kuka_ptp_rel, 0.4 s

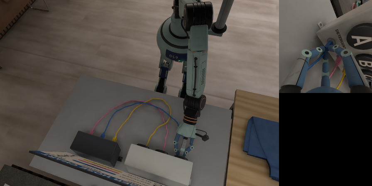R joints -16 46 96 37 -27 35, 693 148 905, 81 -2 -58, 27 -87 41, 9, tips 0 -10 148, 14 9 149, -10 6 149. Torso joints 288. Base. Camera 966 104 1864, -48 -21 -85, -30 95 -7

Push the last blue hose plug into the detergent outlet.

PTP_REL {A1 0.05, A2 -0.14, A3 -0.08, A4 0.15, A5 0.18, A6 -0.21}
GRIP(0.0)
SET_thumb({thumb_x 0.0, thumb_y 2.2, thumb_z -2.1})
SET_index({index_x -0.3, index_y 0.0, index_z -0.9})
SET_middle({middle_x 1.1, middle_y -1.0, middle_z -1.1})
